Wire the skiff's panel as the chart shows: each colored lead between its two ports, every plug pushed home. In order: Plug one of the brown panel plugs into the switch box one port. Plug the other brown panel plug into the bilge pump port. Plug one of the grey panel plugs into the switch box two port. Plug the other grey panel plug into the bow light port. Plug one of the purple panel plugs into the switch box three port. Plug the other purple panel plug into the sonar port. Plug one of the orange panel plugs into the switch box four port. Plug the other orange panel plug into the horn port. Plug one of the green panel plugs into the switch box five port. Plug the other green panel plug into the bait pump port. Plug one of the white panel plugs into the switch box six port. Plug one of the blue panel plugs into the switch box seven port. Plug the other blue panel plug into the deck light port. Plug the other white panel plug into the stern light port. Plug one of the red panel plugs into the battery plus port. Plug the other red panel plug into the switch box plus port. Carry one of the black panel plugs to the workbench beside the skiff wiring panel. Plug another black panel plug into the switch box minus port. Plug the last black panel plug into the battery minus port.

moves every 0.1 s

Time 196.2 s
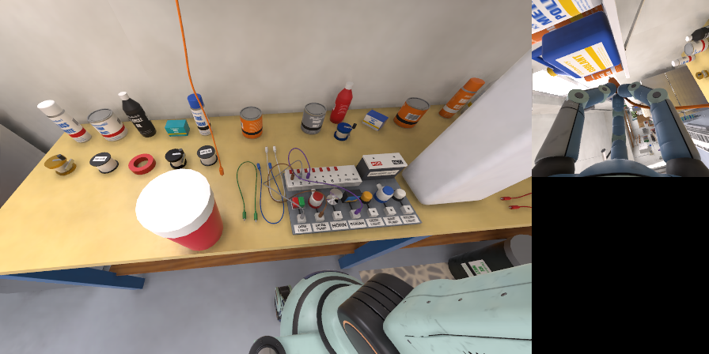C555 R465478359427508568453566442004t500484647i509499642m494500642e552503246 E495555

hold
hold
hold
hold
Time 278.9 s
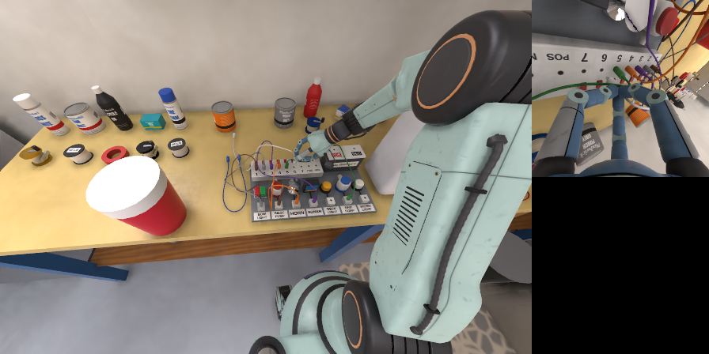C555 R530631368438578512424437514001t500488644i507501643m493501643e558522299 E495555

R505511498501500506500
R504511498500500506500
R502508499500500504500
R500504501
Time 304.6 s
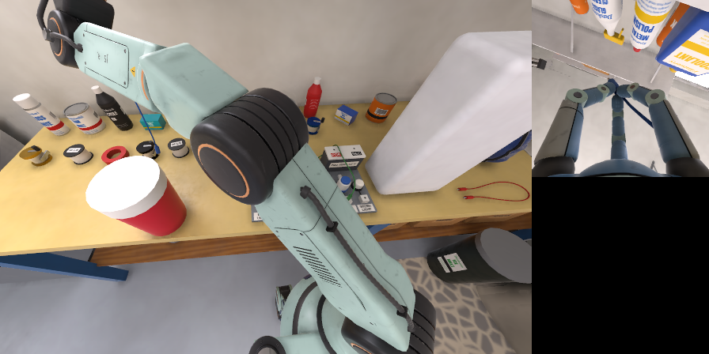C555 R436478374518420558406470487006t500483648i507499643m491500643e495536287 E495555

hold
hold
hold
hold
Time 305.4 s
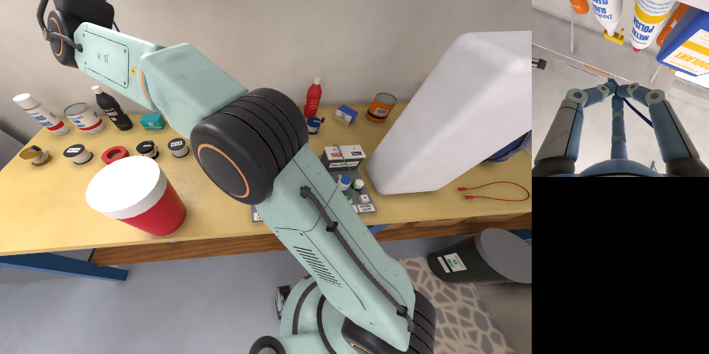C555 R436478374518420558406470487006t500483648i507499643m491500643e495536287 E495555

hold
hold
hold
hold
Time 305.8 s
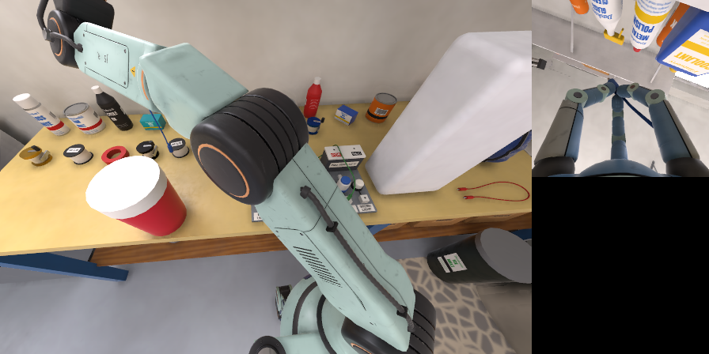C555 R436478374518420558406470487006t500483648i507499643m491500643e495536287 E495555

hold
hold
hold
hold
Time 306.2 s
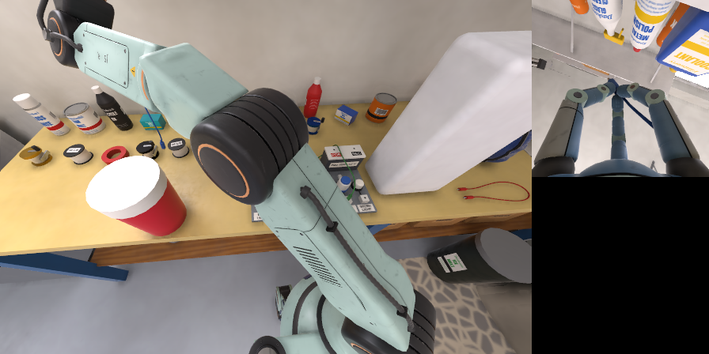C555 R436478374518420558406470487006t500483648i507499643m491500643e495536287 E495555

hold
hold
hold
hold
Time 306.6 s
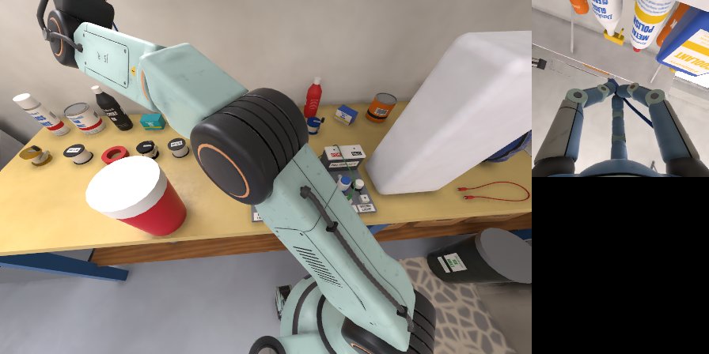C555 R436478374518420558406470487006t500483648i507499643m491500643e495536287 E495555

hold
hold
hold
hold
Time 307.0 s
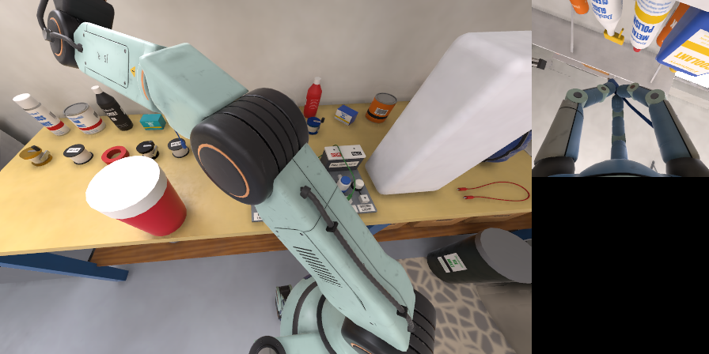C555 R436478374518420558406470487006t500483648i507499643m491500643e495536287 E495555

hold
hold
hold
hold
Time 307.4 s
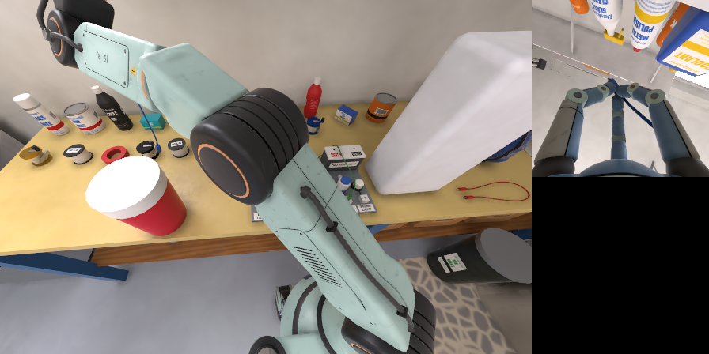C555 R436478374518420558406470487006t500483648i507499643m491500643e495536287 E495555

hold
hold
hold
hold
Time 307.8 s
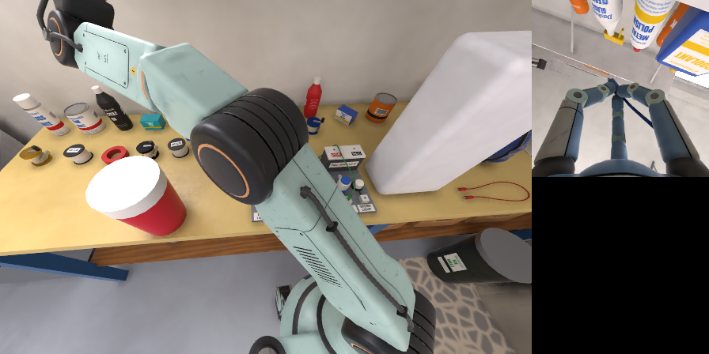C555 R436478374518420558406470487006t500483648i507499643m491500643e495536287 E495555

hold
hold
hold
hold
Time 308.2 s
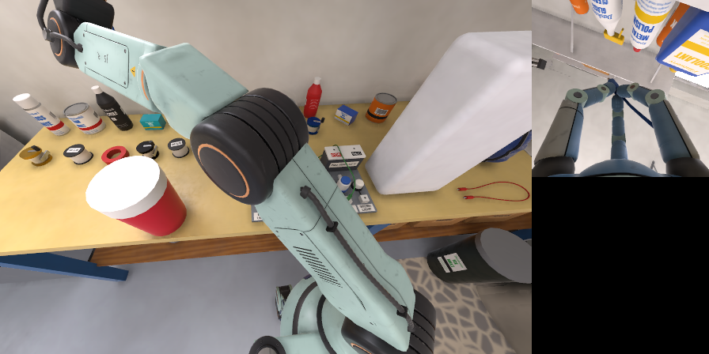C555 R436478374518420558406470487006t500483648i507499643m491500643e495536287 E495555

hold
hold
hold
hold
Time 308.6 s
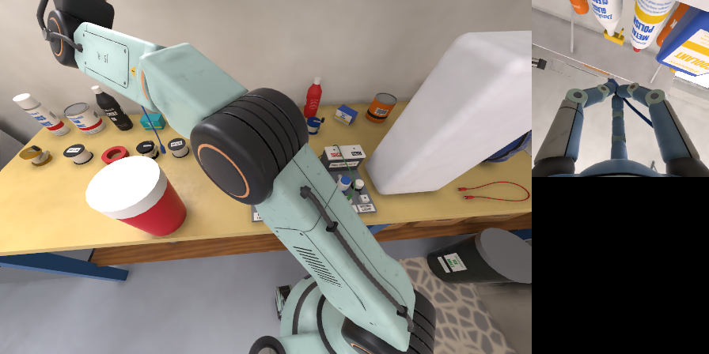C555 R436478374518420558406470487006t500483648i507499643m491500643e495536287 E495555

hold
hold
hold
hold
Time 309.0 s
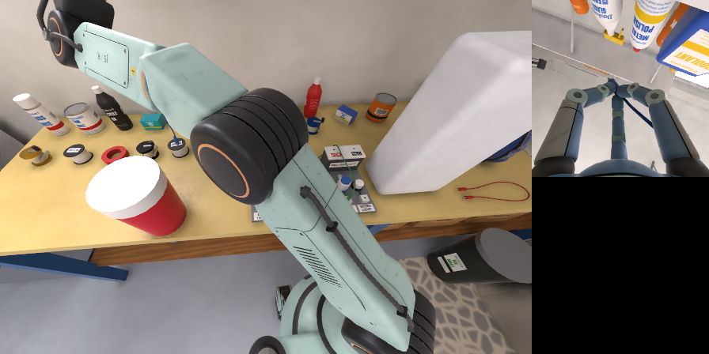C555 R436478374518420558406470487006t500483648i507499643m491500643e495536287 E495555

hold
hold
hold
hold
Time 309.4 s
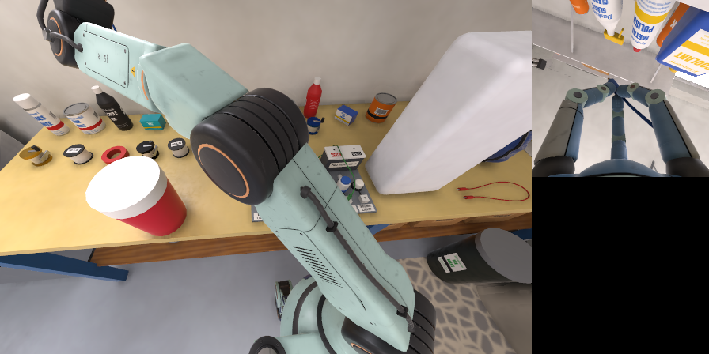C555 R436478374518420558406470487006t500483648i507499643m491500643e495536287 E495555

hold
hold
hold
B500503500
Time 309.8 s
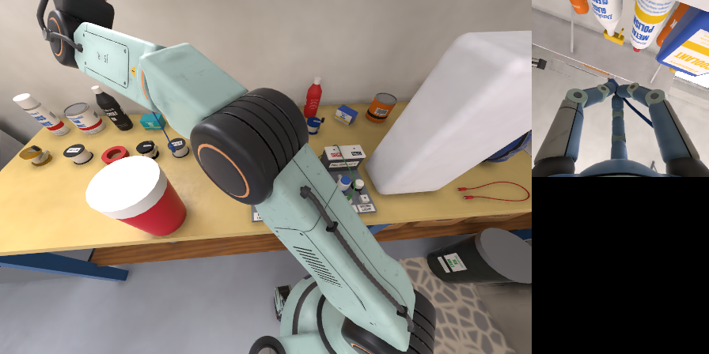C555 R436478374518420558406470487006t500483648i507499643m491500643e495536287 E495555

B500510500
B500518499
B500525499
B499529499
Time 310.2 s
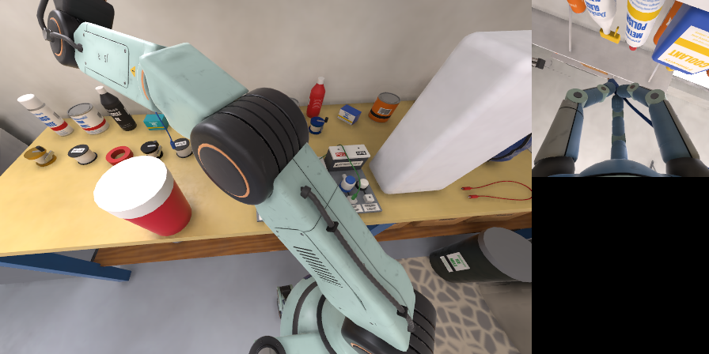C555 R436478374518420558406470487006t500483648i507499643m491500643e495536287 E495555

B499530499
B500528499
B500524499
B500517499
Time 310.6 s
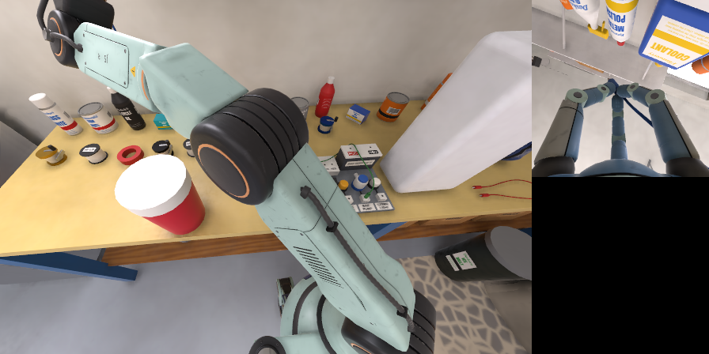C555 R436478374517420558406470487006t500483648i507499643m491500643e496536287 E495555

B500508500
hold
hold
hold
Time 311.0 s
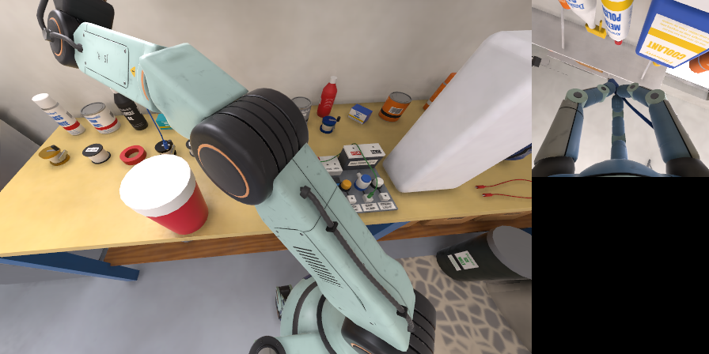C555 R436478374518421558406470487006t500483648i507499643m491500643e495536287 E495555

hold
hold
hold
hold
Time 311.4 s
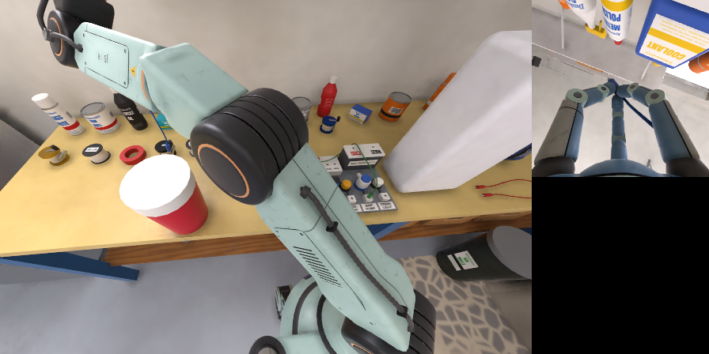C555 R436478374518420558406470487006t500483648i507499643m491500643e495536287 E495555

hold
hold
hold
hold
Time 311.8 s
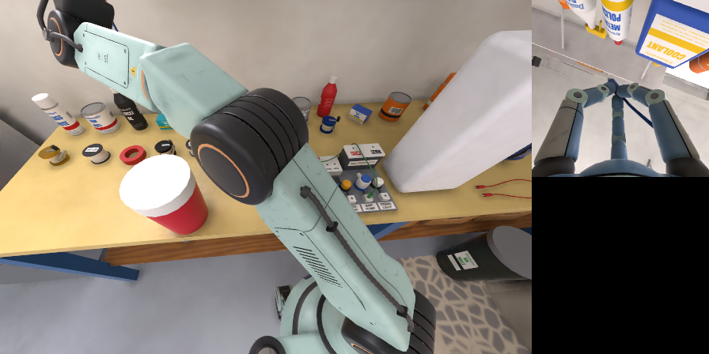C555 R436478374518420558406470487006t500483648i507499643m491500643e495536287 E495555

hold
hold
hold
hold
